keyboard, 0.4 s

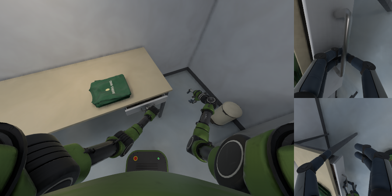R 394 800 524, -18 87 46, 32 50 -81, 58, tips 0 -38 145, 12 37 147, -12 37 146. L 4 934 461, -29 64 71, 25 77 -59, 0, tips 0 5 141, 12 0 142, -12 0 142. Base. Head 0 57. Camera 1647, 0 84 54, 100 0 0

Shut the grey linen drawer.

L> a1 w2
